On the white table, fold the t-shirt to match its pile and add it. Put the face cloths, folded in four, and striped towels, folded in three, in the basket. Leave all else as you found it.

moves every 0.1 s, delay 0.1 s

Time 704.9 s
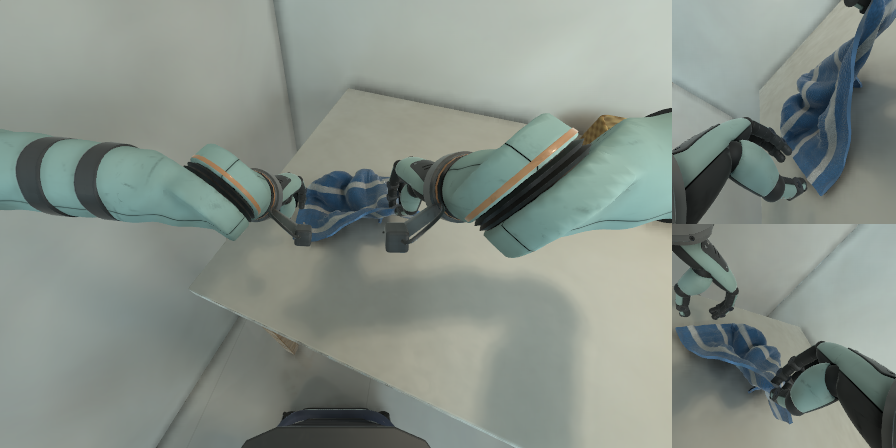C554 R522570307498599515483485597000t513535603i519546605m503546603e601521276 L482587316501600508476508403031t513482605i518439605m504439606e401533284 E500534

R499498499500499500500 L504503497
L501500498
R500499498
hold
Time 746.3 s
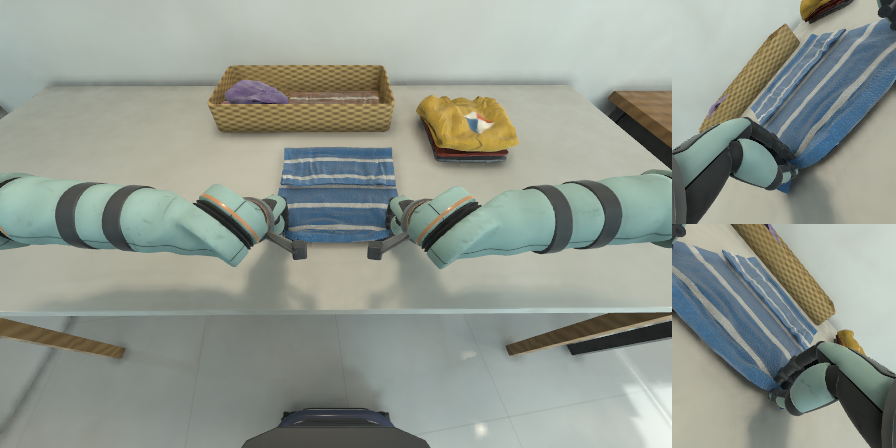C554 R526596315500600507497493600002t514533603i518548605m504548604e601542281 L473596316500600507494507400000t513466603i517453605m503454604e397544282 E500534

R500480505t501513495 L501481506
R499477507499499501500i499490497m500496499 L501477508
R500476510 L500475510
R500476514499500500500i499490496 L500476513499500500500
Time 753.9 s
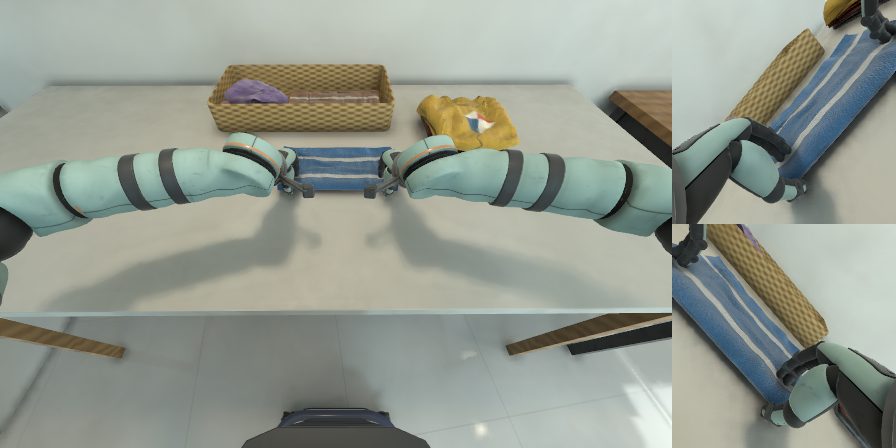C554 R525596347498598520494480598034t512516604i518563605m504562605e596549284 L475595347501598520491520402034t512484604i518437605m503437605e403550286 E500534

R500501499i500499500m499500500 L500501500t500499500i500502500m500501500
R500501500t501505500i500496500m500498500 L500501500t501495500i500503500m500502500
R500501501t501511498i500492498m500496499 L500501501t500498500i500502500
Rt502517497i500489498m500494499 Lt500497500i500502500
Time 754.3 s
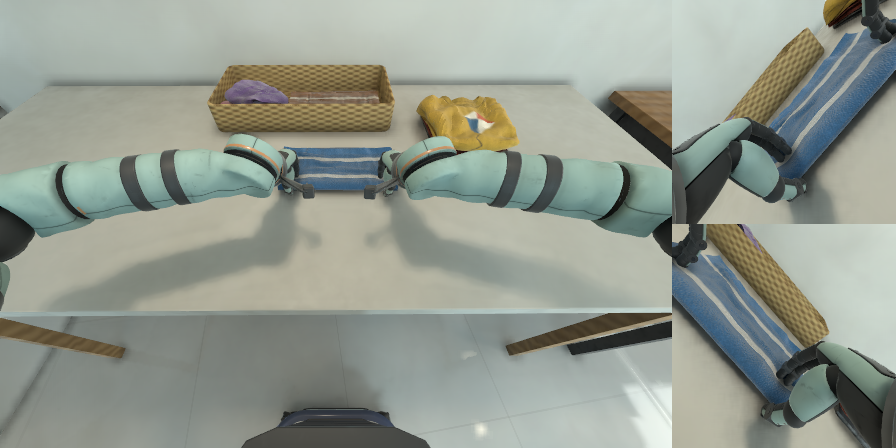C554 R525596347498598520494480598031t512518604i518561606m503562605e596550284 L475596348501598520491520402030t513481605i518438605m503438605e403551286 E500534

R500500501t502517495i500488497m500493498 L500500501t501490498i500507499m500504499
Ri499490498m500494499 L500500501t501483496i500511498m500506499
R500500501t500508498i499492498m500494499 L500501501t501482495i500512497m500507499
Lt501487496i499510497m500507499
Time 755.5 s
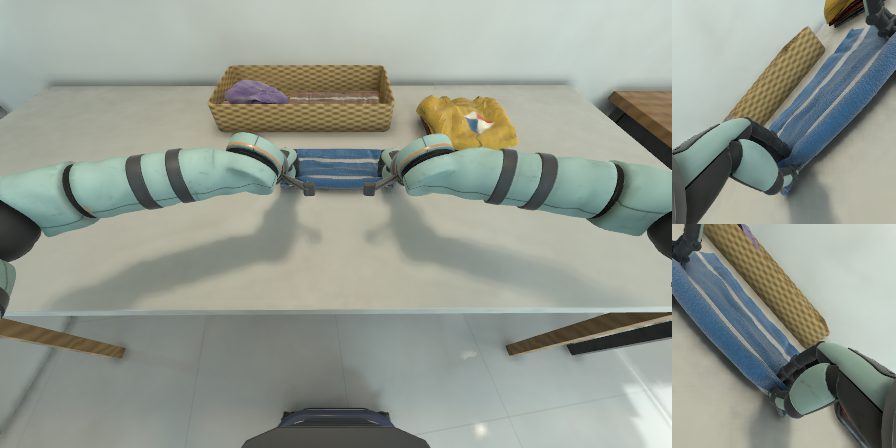C554 R525597349498598520494480598005t515533602i518550604m503551604e595550285 L475597350501598520491520402006t514467602i518449604m503447604e404552287 E500534

L499501502
R500501502m500495499 Li499509497
Ri500489496 L500500501t500488496
Rt499512495
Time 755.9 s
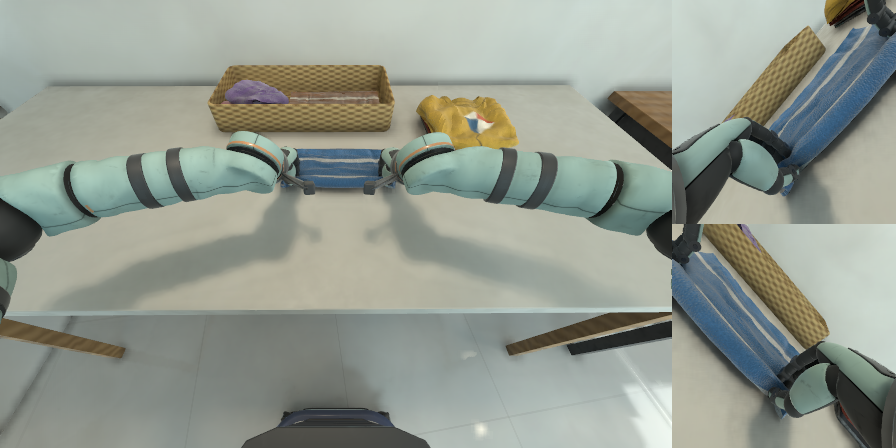C554 R525596350498598520494480598004t515533602i517550605m503550604e595550285 L475597350501598520491520402006t514468602i517450604m503448604e404552287 E500534

Ri500489496m501495498 L499501501
Li500510497m501505499
hold
Lt501487495
Lm500506498
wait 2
R500498501502500500500 L500497500501499499500
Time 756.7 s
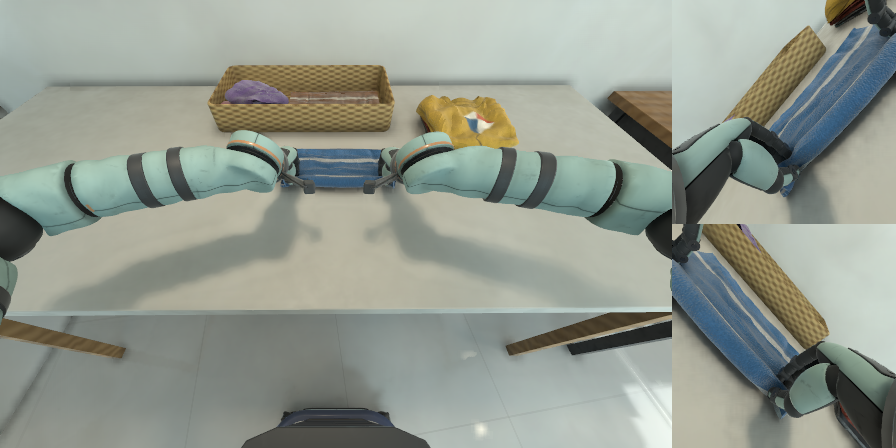C554 R525596350498598520494480598004t516533602i517550605m504550604e595550285 L475597351501598520491520402006t514468603i518450605m503449604e404552287 E500534

R500493502503501499500 L500492501503499499500
R500486503505501499500 L499486502505499499500
R500481503507501500500 L499480502507499499500i499510496
R501478503508501501500 L500476503509499499500
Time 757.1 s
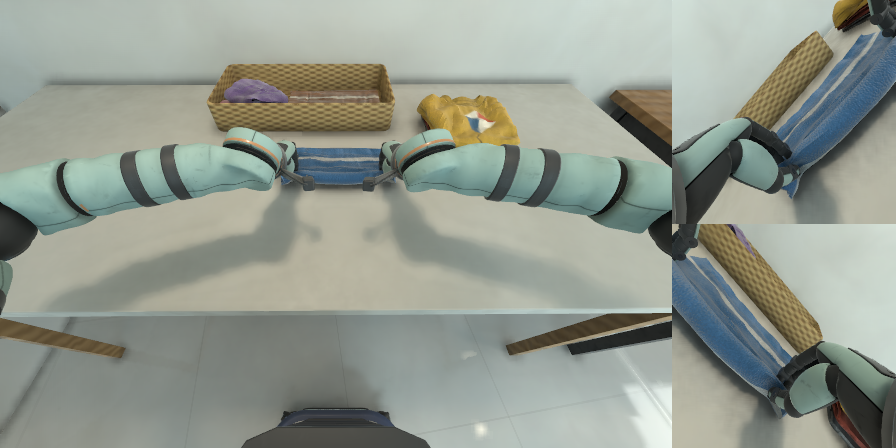C554 R526591351499596527495473596004t516533602i517550605m504549604e595549284 L475591351502596527493527404005t514467603i517450605m503449604e403550286 E500534

R500477505510501501500 L500476504510499499500
R500477507511501500500 L500478506510499500500
R500478507510500500500 L500479508510500500500
R500478508510500501500t499512496 L500478509510500499500
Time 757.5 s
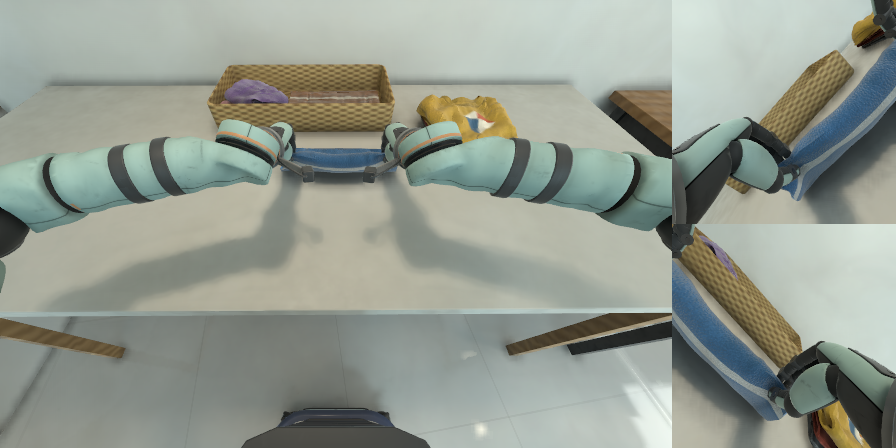C554 R526582355499591541496459591003t515534602i517550605m504550604e596547284 L475582355503591541494541409005t514467603i517450605m503449604e403549286 E500534

R500477509510500501500e499496501 L500476509510500499500e501495501
R500476511510500500500e498494501 L500475510510500499500e502494501
R500475511509500500500i500488495 L500476511510500499500
R500476511509500500500t499512495m500494498 L500476511509500500500
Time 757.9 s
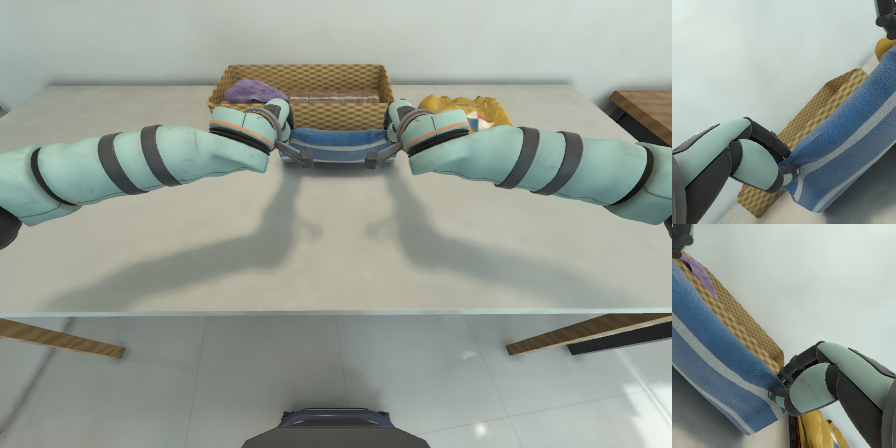C554 R526572360498584554496446584003t516535602i518551605m504550605e596545284 L475572361504584554495554416005t515467603i517450605m503449604e403547286 E500534

R500476511509500500500 L500476512508500500500
R500475512508500501500 L500475512508500499500
R501476512508500501500i499487495 L500476511508500499500
R500476510508500500500 L500476510508500499500
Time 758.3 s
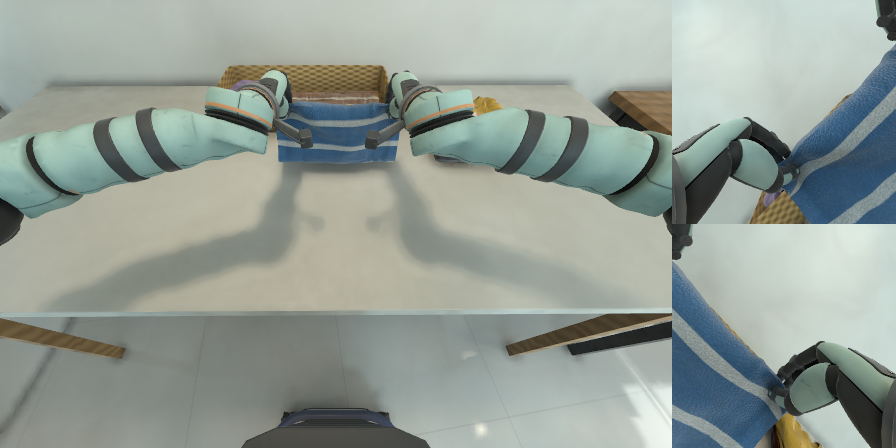C554 R526561366497577564497436577003t516535602i518551605m504550605e594544285 L475561367505577563495563423005t515467602i517450605m503449605e404545287 E500534

R500475510508500500500e496494503 L500475510508500500500e505493503
R500474509507500501500e496492503 L500474509507500500500e505491503
R501475508506500501500 L500475508506500499500e505493502
R500476507506500500500 L500477507506500499500
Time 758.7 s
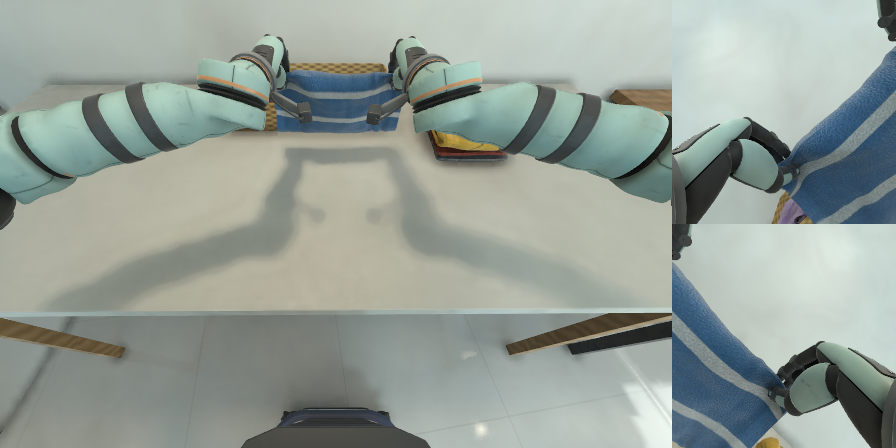C554 R526550371497570571497429570003t516535602i518551605m504550605e593540285 L475550371505570571495571430004t515466602i517450605m503449605e406541287 E500534

R500479506505500500500 L500479505505500500500
R500485504504500500500 L500484504504500500500
R500489502 L500489503
R500494500 L500494501
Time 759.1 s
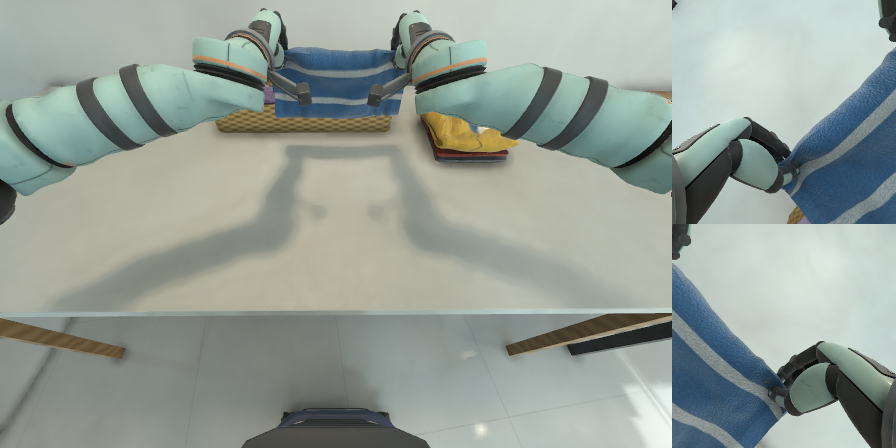C554 R526544374497566575497425566003t516535602i518551605m504550605e592539286 L475544374505567574496575434004t515466602i517450605m503449605e407540288 E500534

R500497499501500500500 L500497498501500500500
L500498498
hold
hold
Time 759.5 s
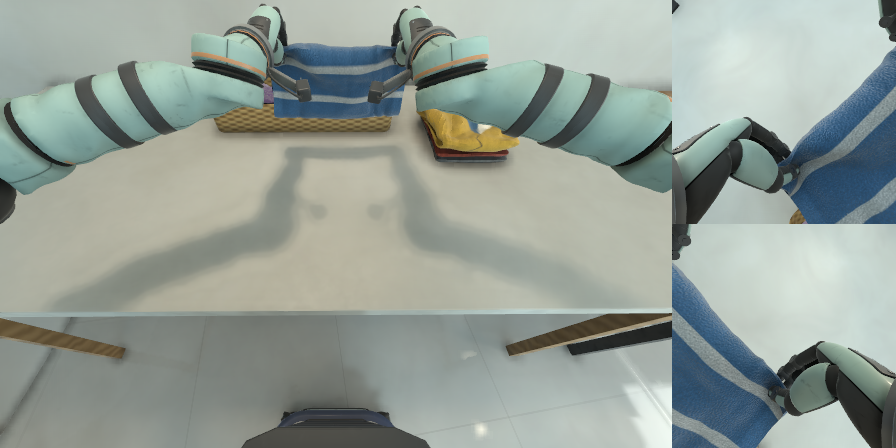C554 R526544374497566575497425566003t516535602i518551605m504550605e592539286 L475543374506566575496575434004t515466602i517450605m503449605e407540288 E500534

hold
hold
hold
hold
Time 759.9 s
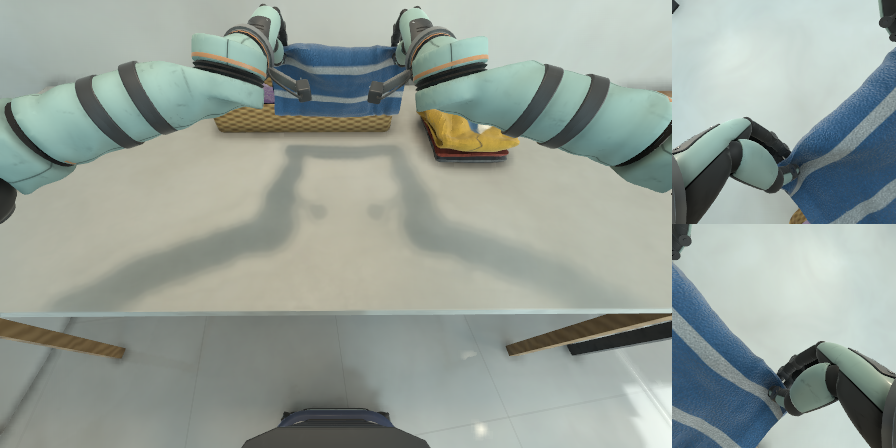C554 R526544374497566575497425566003t516535602i518551605m504550605e592539286 L475543374506566575496575434004t515466602i517450605m503449605e407540288 E500534

hold
hold
hold
hold
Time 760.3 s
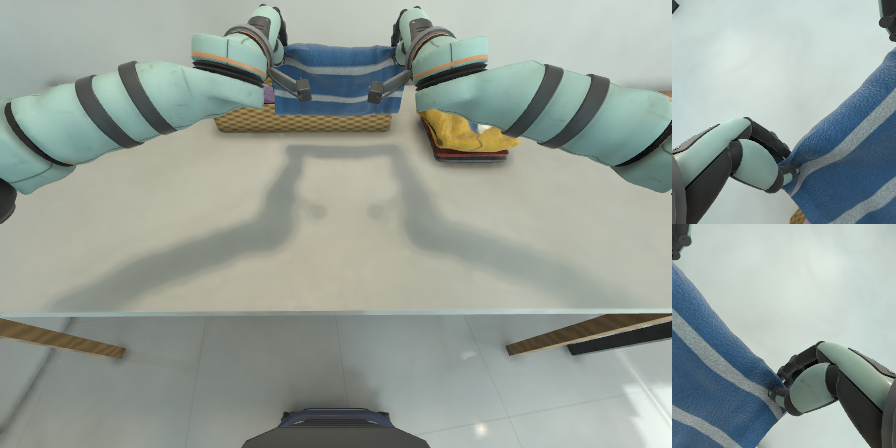C554 R526544374497566575497425566003t516535602i518551605m504550605e592539286 L475543374505566575496575434004t515466602i517450605m503449605e407540288 E500534

hold
hold
hold
hold
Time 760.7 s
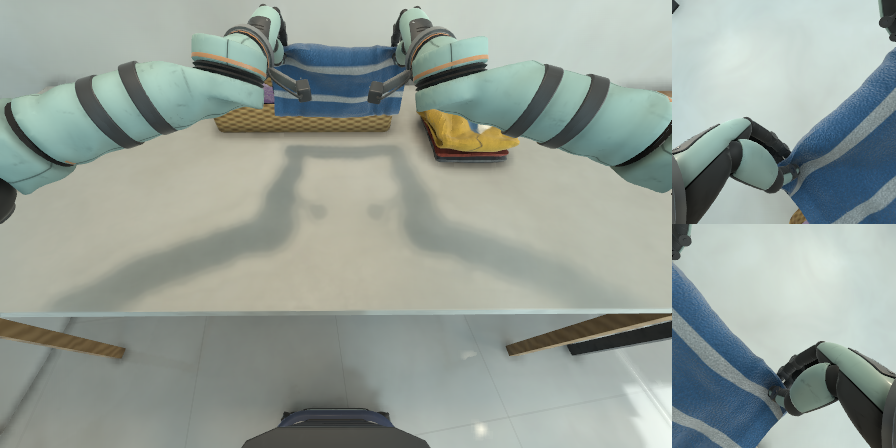C554 R526544374497566575497425566003t516535602i518551605m504550605e592539286 L475543374505566575496575434004t515466602i517450605m503449605e407540288 E500534

hold
hold
hold
hold
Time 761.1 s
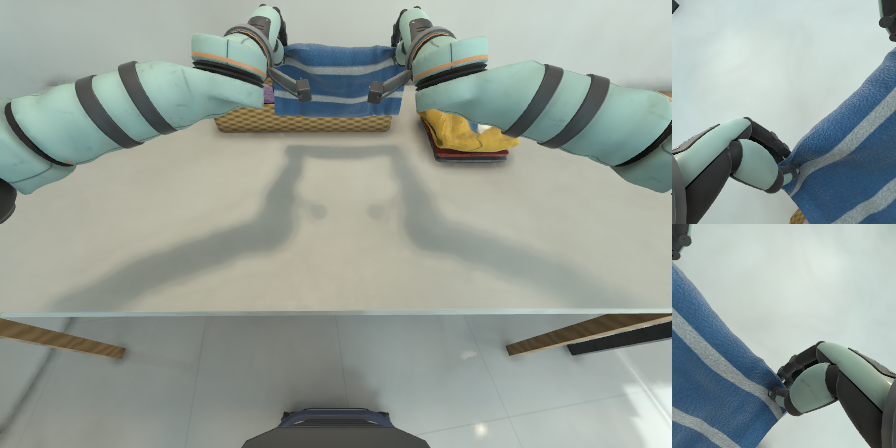C554 R526544374497566575497425566003t516535602i518551605m504550605e592539286 L475543374505566575496575434004t515466602i517450605m503449605e407540288 E500534

hold
hold
hold
hold
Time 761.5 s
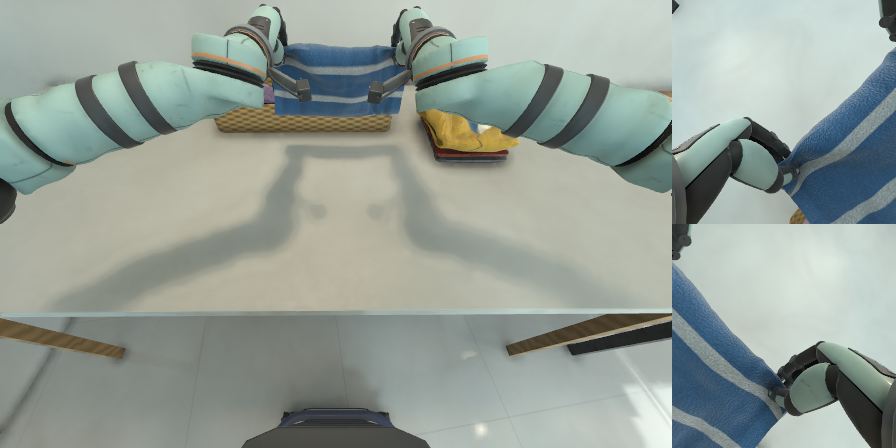C554 R526544374497566575497425566003t516535602i518551605m504550605e592539286 L475543374505566575496575434004t515466602i517450605m503449605e407540288 E500534

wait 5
B504500500
B514500499
B526500499
B537501498
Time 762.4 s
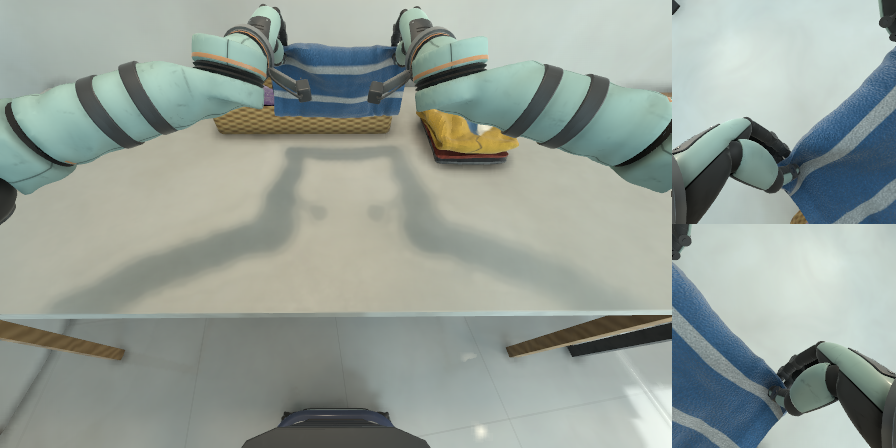C554 R526543374497565576497424565003t516535602i519551605m504550605e592539288 L475543375506566575496576435004t515466602i517450605m503449605e407540290 E500534

B544501498
B547500498
B544500498
B538501498
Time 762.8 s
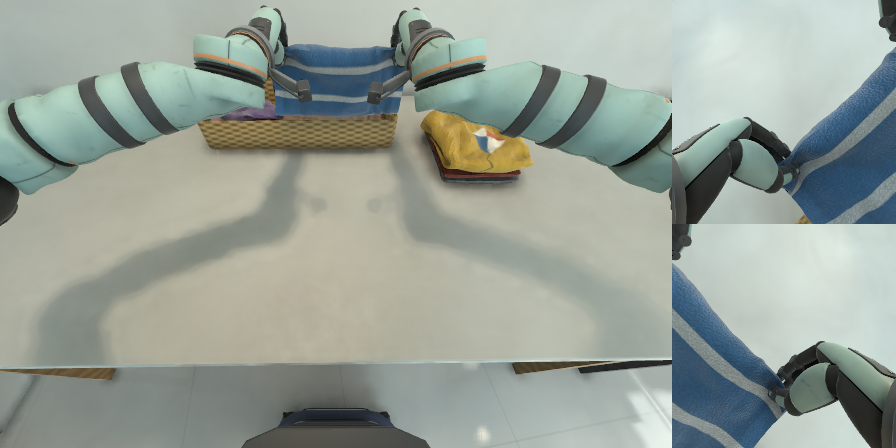C554 R526544374497566575497425566003t516535602i519551605m504550605e592538287 L475544375506566575496575434004t515466602i517450605m503449605e407540290 E500534

B528501499
B515500500
hold
hold
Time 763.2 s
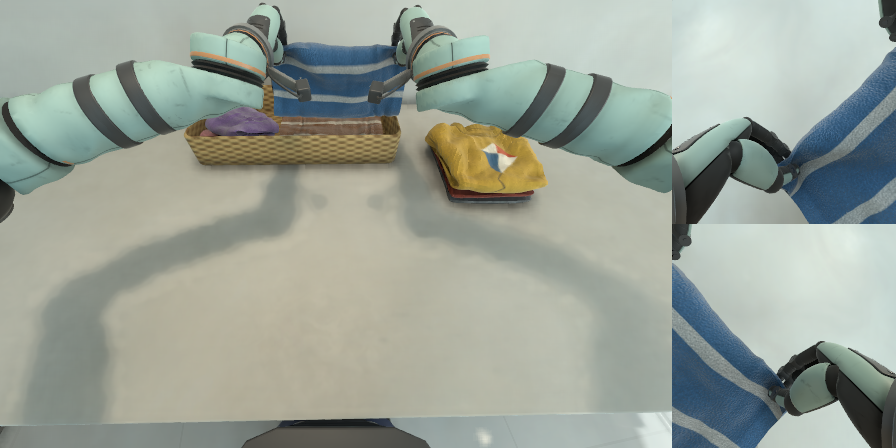C555 R526544373497566575497425566003t516535602i519551605m504550605e593538284 L475544374506566575496575434004t515466602i517450605m503449605e407539286 E500534

hold
hold
hold
hold
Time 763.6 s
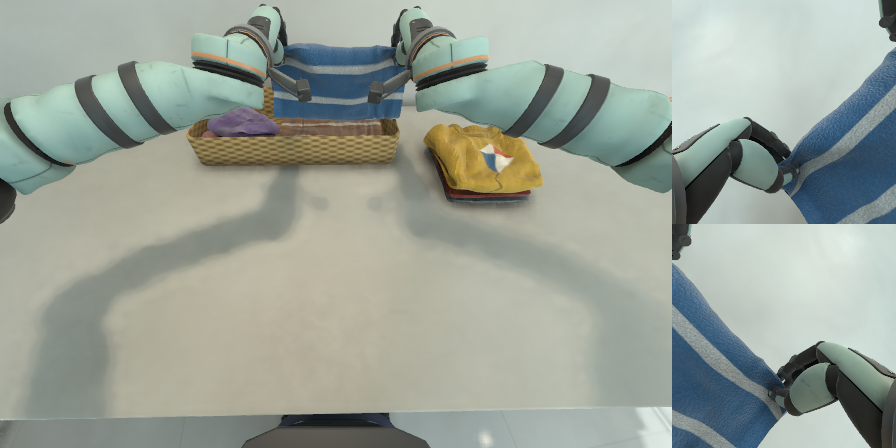C554 R526544374497566575497425566003t516535602i519551605m504550605e592539286 L475543375505566575496575434004t515466602i517450605m503449605e407540288 E500534

hold
hold
R500498498 L500498498
hold
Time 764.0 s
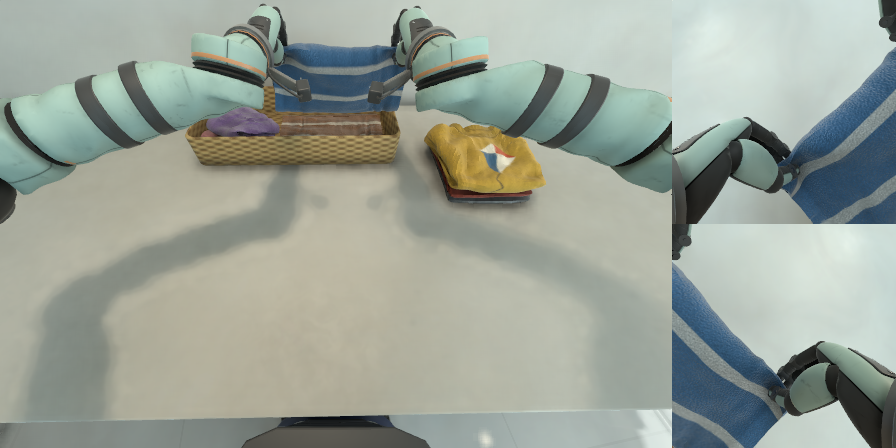C554 R526543374497566575497425566003t516535602i519551605m504550605e592539286 L475543374506566575496575434004t515466602i517450605m503449605e407540288 E500534

hold
hold
hold
hold
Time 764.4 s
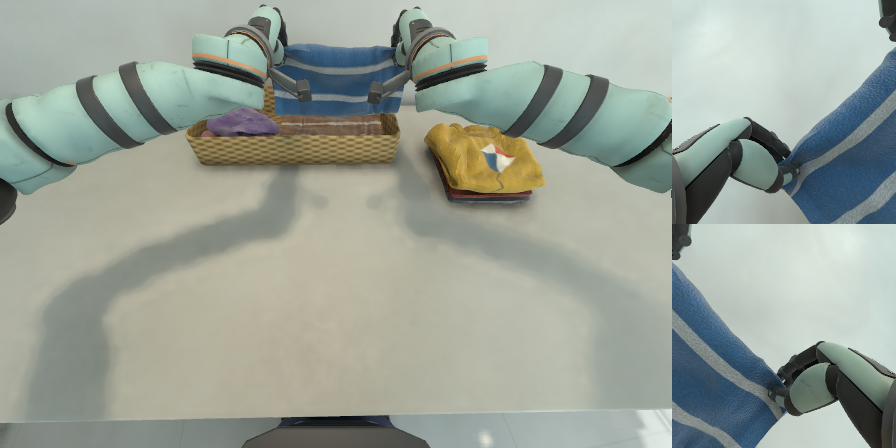C554 R526544374497566575497425566003t516535602i519551605m504550605e592539286 L475544375505566575496575434004t515466602i517450605m503449605e407540288 E500534

hold
hold
hold
hold
